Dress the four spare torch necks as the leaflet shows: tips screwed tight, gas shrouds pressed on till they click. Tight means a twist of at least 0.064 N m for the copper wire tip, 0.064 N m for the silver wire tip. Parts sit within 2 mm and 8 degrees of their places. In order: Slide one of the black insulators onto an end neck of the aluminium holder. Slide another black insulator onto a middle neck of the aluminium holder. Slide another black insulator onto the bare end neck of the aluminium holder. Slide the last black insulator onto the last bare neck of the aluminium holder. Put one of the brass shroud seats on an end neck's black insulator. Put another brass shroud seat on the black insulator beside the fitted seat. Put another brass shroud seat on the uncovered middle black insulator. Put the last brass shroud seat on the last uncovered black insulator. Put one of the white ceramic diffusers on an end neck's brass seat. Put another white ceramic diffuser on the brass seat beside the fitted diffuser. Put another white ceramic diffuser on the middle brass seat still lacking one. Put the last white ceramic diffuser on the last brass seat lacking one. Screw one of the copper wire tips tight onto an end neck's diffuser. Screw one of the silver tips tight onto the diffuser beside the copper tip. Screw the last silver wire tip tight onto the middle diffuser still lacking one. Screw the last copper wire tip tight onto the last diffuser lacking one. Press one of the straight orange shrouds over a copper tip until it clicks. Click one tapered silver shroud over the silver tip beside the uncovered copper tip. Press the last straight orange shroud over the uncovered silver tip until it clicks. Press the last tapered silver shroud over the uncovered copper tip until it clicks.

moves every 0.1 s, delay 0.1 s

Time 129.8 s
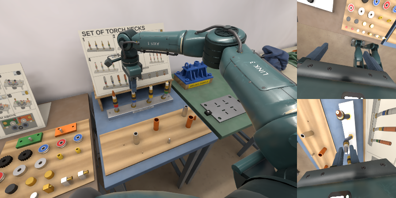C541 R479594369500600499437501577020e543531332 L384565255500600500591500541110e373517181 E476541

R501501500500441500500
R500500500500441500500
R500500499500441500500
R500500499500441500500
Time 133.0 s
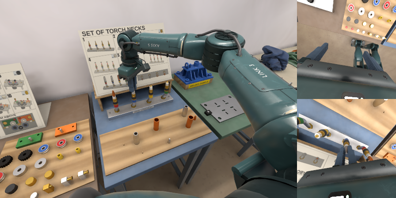C541 R479594369500600499434500425011e544533332 L384565255500600500591500541110e373517181 E476541

R500500500500559500500
R500500500500559500500
R500500500500559500500e500494499
R500500500500559500500
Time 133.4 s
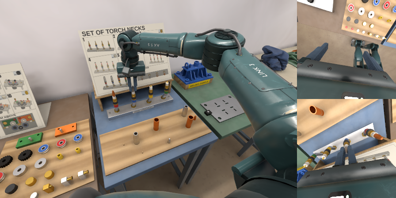C541 R479594369500600499400500505011e544532332 L384565255500600500591500541110e373517181 E476541

R500500500500560500500
R500500500500560500500
R500500500500559500500
R500499500500559500500
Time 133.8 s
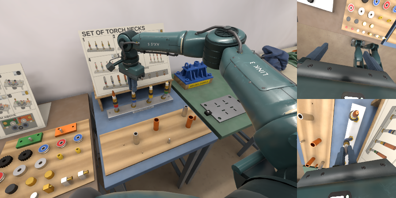C541 R479594369500600499441501581011e543531332 L384565255500600500591500541110e373517181 E476541

R500499500500559500500
R500499501500555500500
R500499501500535500500
hold
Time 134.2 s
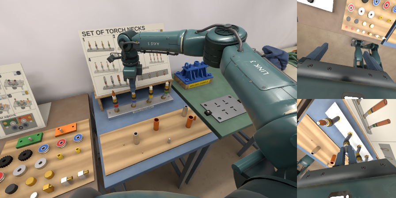C541 R479594369500600499519501598011e543530332 L384565255500600500591500541110e373517181 E476541

hold
hold
R500499501501475500515
R500499500501450500509
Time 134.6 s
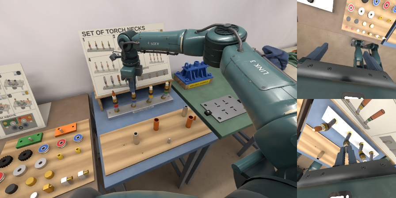C541 R479594369500600499519501598013e543530332 L384565255500600500591500541110e373517181 E476541

R500501499500441500500
R500501500500441500500
R500501500500441499500e498500500
R500500500500441499500
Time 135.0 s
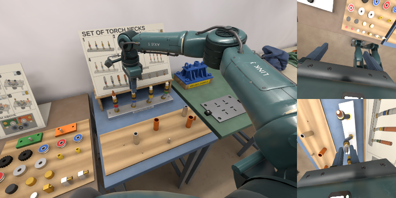C541 R479594369500600500437500578020e544531332 L384565255500600500591500541110e373517181 E476541

R500499500500441500500
R501500500500441500500
R500500500500440500500
R499500500500440500500
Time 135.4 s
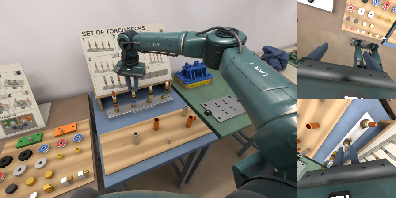C541 R479594369500600499400500499020e544532332 L384565255500600500591500541110e373517181 E476541

R500500500500441500500
R500501499500441500500
R500500500500441500500
R500500500500441500500
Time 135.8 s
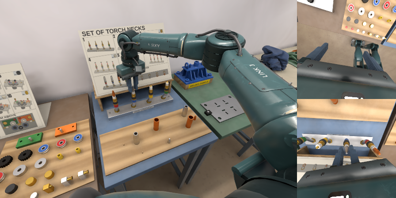C541 R479594369500600499438499422020e544534332 L384565255500600500591500541110e373517181 E476541

R500500500500441500500
R500500500500441500500e500500500
R500500500500441500500
R500500500500441500500
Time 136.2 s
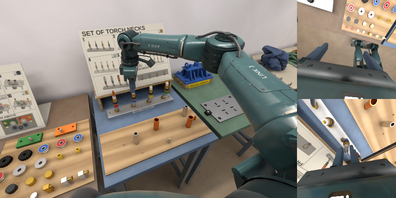C541 R479594369500600499522499402020e544535332 L384565255500600500591500541110e373517181 E476541

R500501500500441500500
R500500500500441500500
R500500500500440500500
R500500500500445500480
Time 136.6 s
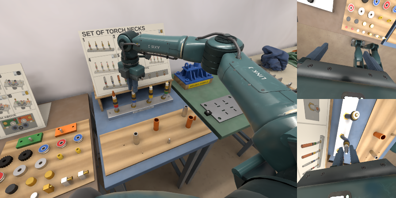C541 R479594369500600500590500456020e544536332 L384566255500600500591500541110e373517181 E476541

R501500500500466500500
R501500500500488500500
hold
R500500500500504500500
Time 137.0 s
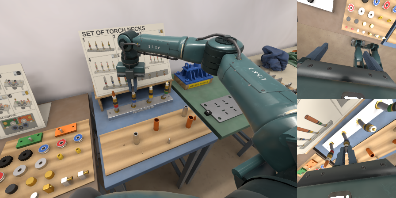C541 R479594369500600500600500497011e544536332 L384566255500600500591500541110e373517181 E476541

R500500500500525500500e499497500
R500500500500547500500
R501500500500557500500
R501500500500559500500
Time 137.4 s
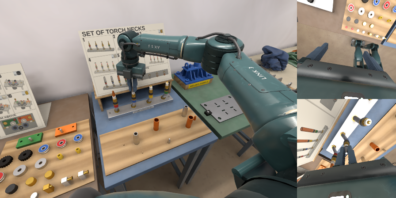C541 R479594369500600500587500452011e544535332 L384566255500600500591500541110e373517181 E476541

R501500500500560500500
R501500500500559500500
R501500500500559500500e499496500
R501500500500559500500
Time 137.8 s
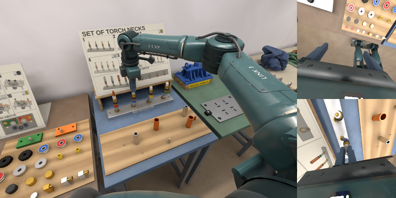C541 R479594369500600500517500401011e544535332 L384566255500600500591500541110e373517181 E476541

R501500500500559500500
R501500500500559500500
R501500500500560500500
R501500500500560500500
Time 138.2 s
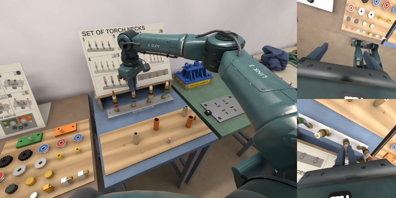C541 R479594369500600500443500418011e544534332 L384565255500600500591500541110e373517181 E476541

R500500500500559500500e499493499
R500500500500559500500
R500500500500559500500
R500500500500559500500
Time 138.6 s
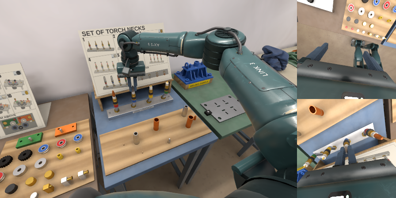C541 R479594369500600499400500505011e543532332 L384565255500600500591500541110e373517181 E476541

R500500500500559500500
R500500500500559500500
R500500500500559500500
R500500500500559500500
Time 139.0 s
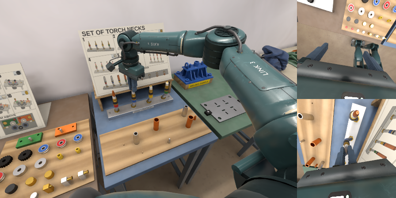C541 R479594369500600499441501581011e543531332 L384565255500600500591500541110e373517181 E476541

R500500500500559500500
R500500500500555500500
R500500500500535500500
hold
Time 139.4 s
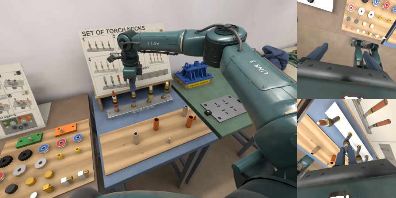C541 R479594369500600499519501598011e543530332 L384565255500600500591500541110e373517181 E476541

R500500500500502500500
hold
hold
R500499500500477500515
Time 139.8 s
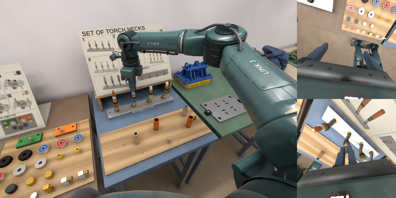C541 R479594369500600499524501597011e543530332 L384565255500600500591500541110e373517181 E476541

R500499500500453500509
R500500500500445500500
R500501500500445500500
R500501500500445500500
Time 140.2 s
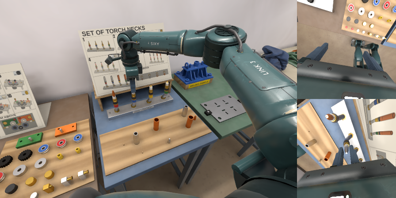C541 R479594369500600499460501591020e543531332 L384565255500600500591500541110e373517181 E476541

R500500500500445500500e500500500
R500500500500445500500
R500499500500445500500
R500500500500445500500
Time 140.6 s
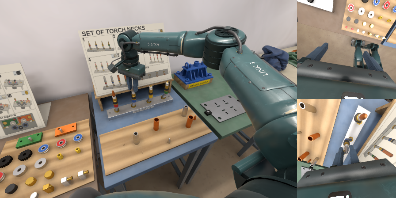C541 R479594369500600499405500532020e544532332 L384565255500600500591500541110e373517181 E476541

R500500500500444500500
R500500500500444500500
R500501500500445500500
R500501499500445500500
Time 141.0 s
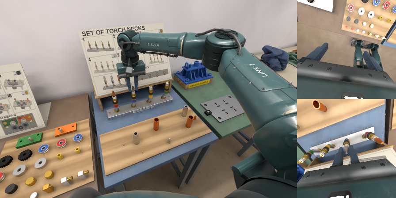C541 R479594369500600499413500451020e544533332 L384565255500600500591500541110e373517181 E476541

R500500500500445500500
R500500500500445500500
R500500500500445500500e500499500
R500500500500445500500
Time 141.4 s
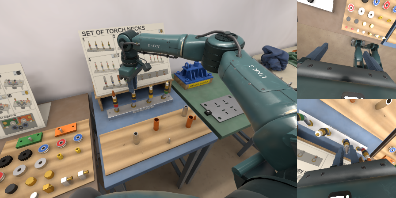C541 R479594369500600499478500402020e544534332 L384565255500600500591500541110e373517181 E476541

R500499500500445500500
R500500500500445500500
R500500500500449500500
R500501500500468500500
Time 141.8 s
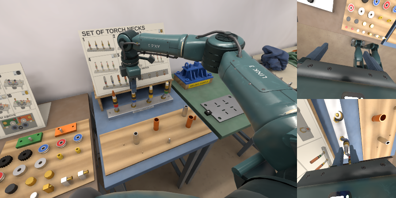C541 R479594369500600500557500418020e544535332 L384565255500600500591500541110e373517181 E476541

R500500500500488500500
R500500500
R500500500500500500480
hold
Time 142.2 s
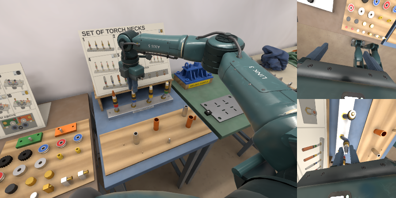C541 R479594369500600500572500430019e544535332 L384565255500600500591500541110e373517181 E476541

hold
hold
R501500500500504500500
R501500500500524500500
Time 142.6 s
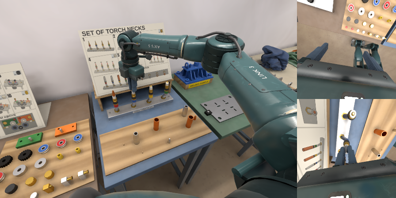C541 R479594369500600500572500430011e544535332 L384565255500600500591500541110e373517181 E476541

R501500500500544500500
R501500500500554500500
R501500500500556500500e501495499
R501500500500556500500
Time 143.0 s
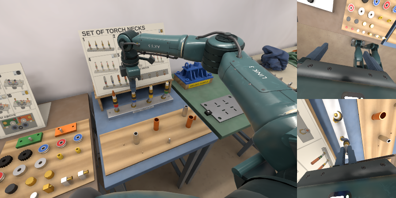C541 R479594369500600500515500401011e544534332 L384565255500600500591500541110e374517181 E476541

R501500500500556500500
R501500500500556500500
R501500499500556500500
R501500500500556500500
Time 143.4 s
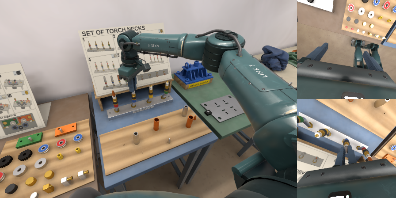C541 R479594369500600500437500423011e544533332 L384565255500600500591500541110e374517181 E476541

R501500500500556500500
R501500500500556500500
R501500500500554500500
R501500500500548500500e500494499
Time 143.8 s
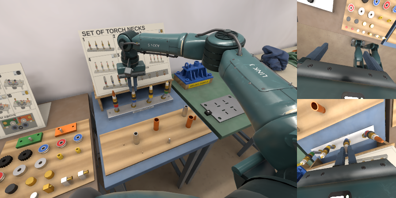C541 R479594369500600500400500494011e544533332 L384565255500600500591500541110e373517181 E476541

R500500500500542500500
R500500500500538500500
R500499500500537500500
R501499500500537500500
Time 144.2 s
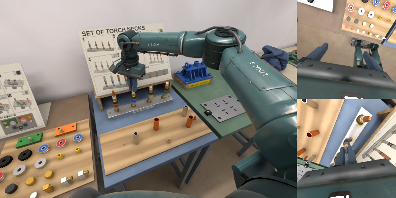C541 R479594369500600499416501554011e543531332 L384565255500600500591500541110e373517181 E476541

R501499500500537500500
R500499500500537500500
R500499500500535500500
R500499500500527500500
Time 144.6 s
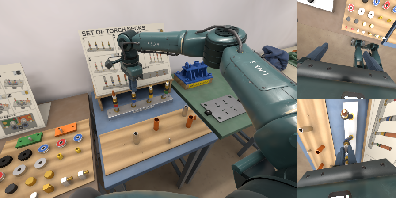C541 R479594369500600499457501590011e543530332 L384565255500600500591500541110e373517181 E476541

R500500500500487500500
hold
hold
hold
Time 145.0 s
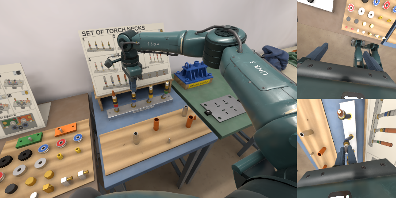C541 R479594369500600499452501588011e543531332 L384565255500600500591500541110e373517181 E476541

hold
R500500500500511500500
R501499500500523500500
R501499500500528500500
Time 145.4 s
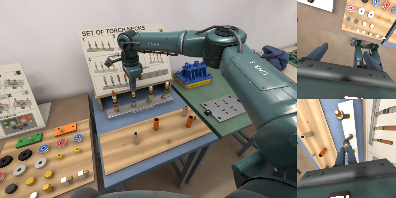C541 R479594369500600499467501594011e543531332 L384565255500600500591500541110e373517181 E476541

R500499500500528500500
R500499500500528500500
R500499500500527500500
R500499500500517500500
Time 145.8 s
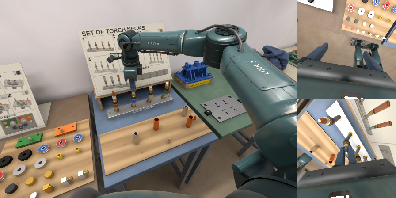C541 R480594369500600499508501600011e543530332 L384565255500600500591500541110e373517181 E476541

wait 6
R499498500
hold
hold
R499498500501500500514
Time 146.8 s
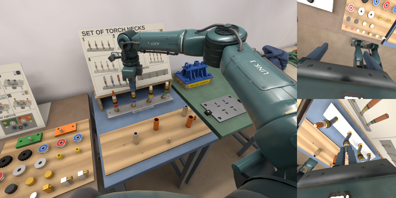C541 R479594369501600499513501599011e543530332 L384565255500600500591500541110e373517181 E476541

R499498500501500500511
hold
R501501500
R501495500
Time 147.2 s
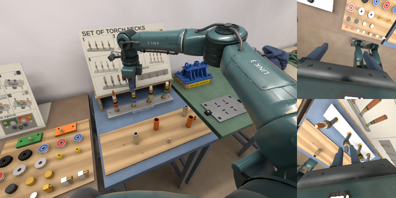C541 R479594369501600500513500599022e543530332 L384565255500600500591500541110e373517181 E476541

R501484499
R505476493500492500500
R514475483499479500500
R522484475499466500506
